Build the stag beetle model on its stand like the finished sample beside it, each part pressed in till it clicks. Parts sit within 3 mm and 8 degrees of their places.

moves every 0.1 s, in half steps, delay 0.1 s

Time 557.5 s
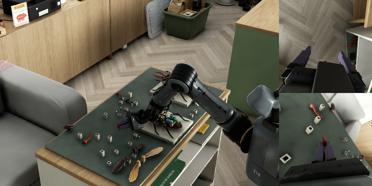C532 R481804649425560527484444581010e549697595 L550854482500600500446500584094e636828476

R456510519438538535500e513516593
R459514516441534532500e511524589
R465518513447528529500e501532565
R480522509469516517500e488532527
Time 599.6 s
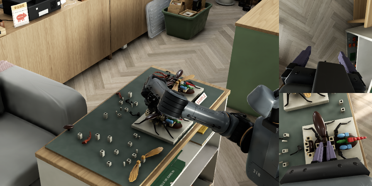C532 R535795668528586542584499445013e538713567 L550854482500600500446500584094e636828476

hold
hold
R500486500
R500474500
R499482499500498500500
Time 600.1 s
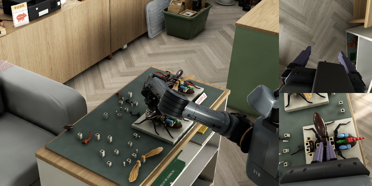C532 R535792668528586542584499445013e539712567 L550854482500600500446500584094e636828476

R500494500
hold
hold
R500508500499502499500
R500514500497504497500
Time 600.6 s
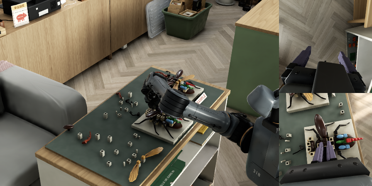C532 R535791668528586542584499446013e539712567 L550854482500600500446500584094e636828476

R500514500
R500512500
R500514500
R500514500
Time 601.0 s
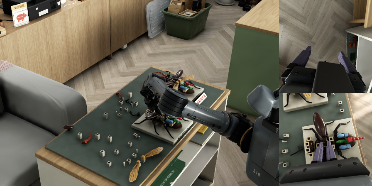C532 R535794668530586540583497444013e538713568 L550854482500600500446500584094e636828476

hold
hold
hold
R500500500500500500510
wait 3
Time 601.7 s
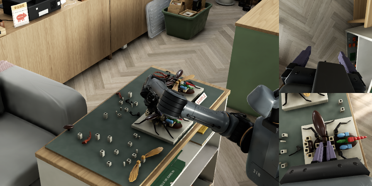C532 R535796668530586540583497444013e538714568 L550854482500600500446500584094e636828476

hold
hold
R499492496
R491476489
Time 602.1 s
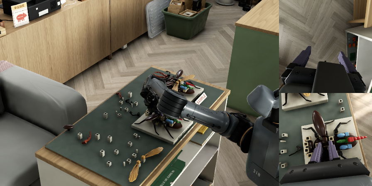C532 R535796668530586540583497444023e538713568 L550854482500600500446500584094e636828476

R490472487
hold
R500490497496494501477
R501480499489482503500
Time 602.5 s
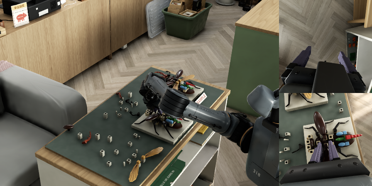C532 R534791666529587540583497445023e540711566 L550854482500600500446500584094e636828476

R501478501479470505500
R501492499472460506500
R501502499469456509500
R504504499469454509500e522462555
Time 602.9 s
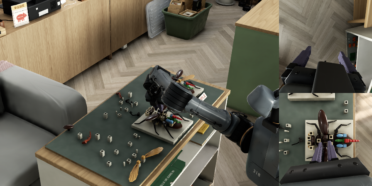C532 R534788666517594531595493468002e543704573 L550854482500600500446500584094e636828476

R506504497468454508500
R504504496468454508500
R503506497470456508500
R504514496475462506500
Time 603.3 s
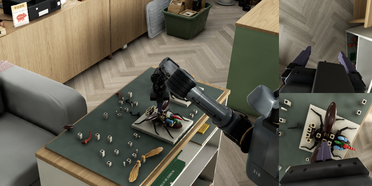C532 R535789665504599511600496504000e548697587 L550854482500600500446500584094e636828476

R503518497482474505500
R501518499492488503500
R501518499
R500522497
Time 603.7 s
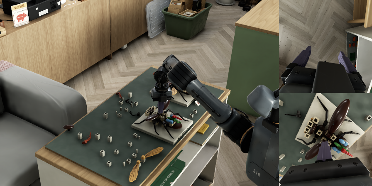C532 R536793665500600500598500521000e548698594 L550854482500600500446500584094e636828476

R499526499499502499500
R499532499
R499538499499500499500
hold
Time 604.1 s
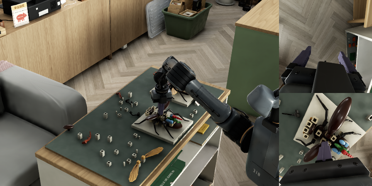C532 R536794665501600500598500521000e548698594 L550854483500600500446500584094e636828476

R499532499
R499518499
R499504499501502501500
R499488499
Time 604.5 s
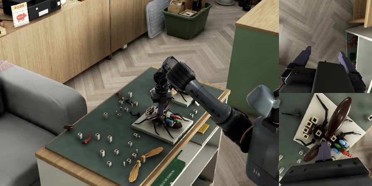C532 R536794665501600499598499521000e548698594 L550854482500600500446500584094e636829476

R499482499
R499486501
R499496501
R500500500
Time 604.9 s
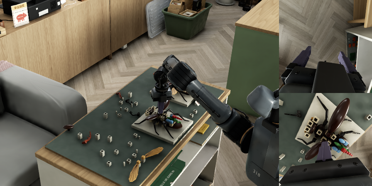C532 R536792665500600500598500520000e549697593 L550854482500600500446500584094e635828476

hold
hold
R500460500
R497424500500498500540
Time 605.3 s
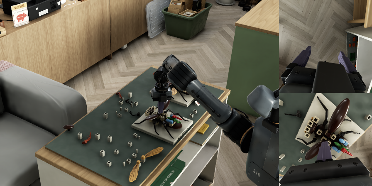C532 R536791665500600500598500520000e550696593 L550854482500600500446500584094e635828476

R482428496504492504540
R459456488507486507540
R428492477513474513540
R402522469517464517540
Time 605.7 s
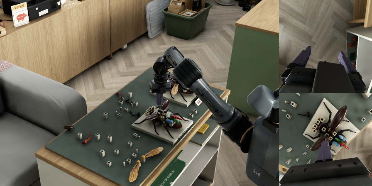C532 R529778663496600504596503528000e552693586 L550854482500600500446500584094e636828476

R392536465520460517540
R391538464520458519540
R389538462520458519540
R388536464520460519540e477534461
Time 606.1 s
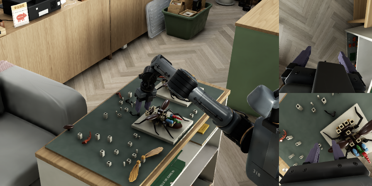C532 R506785655480597515582508557057e545701575 L550854482500600500446500584094e635828476

R388536464522460521529
R389534462522458521500
R388536461520458519500
R388536461519458521500
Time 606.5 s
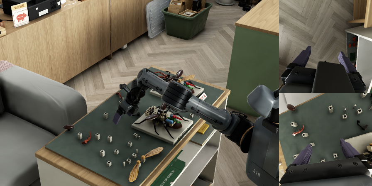C532 R481793647461590520559508580093e540710569 L550854482500600500446500584094e636828476

R388534461519458521500
R392534462520460519500
R406540465519466518500
R426540473514472514500e480544503
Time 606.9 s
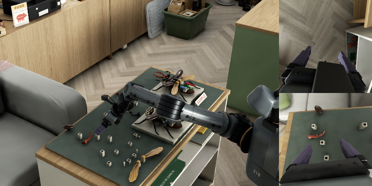C532 R457801638443580518531501595093e534722567 L550854482500600500446500584094e636828476

R459526485507484510500e489522509
R486508497
hold
R501500501500500500500
